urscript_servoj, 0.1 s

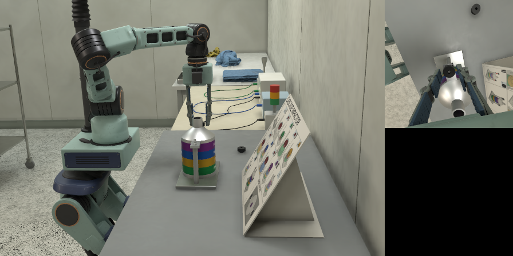R joints 86 56 113 121 -50 89 -49, 362 -75 1030, 1 0 -100, 100 2 1, 40. Torso joints 304. Base. Camera 501 -1590 1442, -10 95 -28, 99 10 -4
servoj([1.5040, 0.9724, 1.9692, 2.1103, -0.8723, 1.5518, -0.8625])
rq_move(181)
set_torso([0.304])
set_base([0.000, 0.000, 0.0000])

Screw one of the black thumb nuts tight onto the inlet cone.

servoj([1.4485, 1.0737, 2.0103, 2.1111, -0.9334, 1.6460, -1.2413])
